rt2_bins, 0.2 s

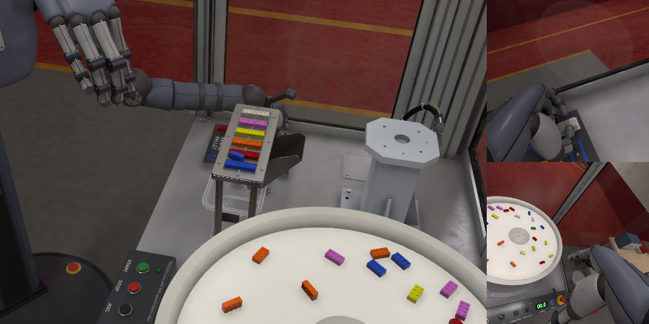R 610 -10 1381, 0 0 -100, 100 0 0, 96, tips 15 -12 123, 21 106 124, 4 106 125, -13 107 122, -28 104 102. L 270 759 751, 35 27 -90, 61 -79 0, 7, tips 18 -31 107, 18 -63 108, 6 -44 74, -10 -40 66, -21 -39 60. Base. Camera 1146 -297 1721, -55 56 -62, 68 73 6

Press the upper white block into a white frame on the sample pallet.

0 128 128 128 128 128 128 0 128 128 128 128 128 128 128 128 128 128 128 128 128 128 128 127 127 127 128 128 128 246 128 125 128 128 131 127 128 128 128 128 128 128 128 128 128 128 128 128
